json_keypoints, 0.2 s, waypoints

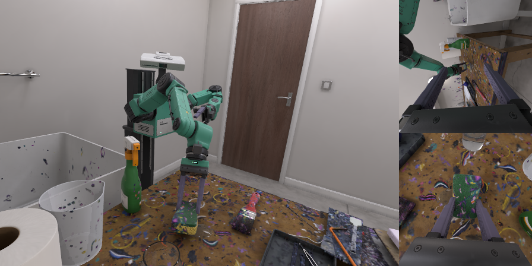R 570 -473 49, 25 -56 -79, -91 -41 0, 42. L 329 -60 174, 11 -94 -31, -4 31 -95, 80. Camera 838 -914 418, -48 83 -27, 85 52 8
{"right": {"points": [540.9, -405.5, 143.7, 598.9, -460.2, 48.8, 542.0, -485.6, 49.1]}, "left": {"points": [315.7, 53.3, 210.7, 327.6, -44.7, 126.1, 331.3, -75.3, 221.2]}}

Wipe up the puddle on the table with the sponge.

{"right": {"points": [540.7, -411.8, 124.1, 600.0, -465.7, 29.8, 545.3, -491.8, 29.8]}, "left": {"points": [316.2, 53.1, 210.5, 328.1, -44.9, 125.9, 331.9, -75.6, 221.0]}}
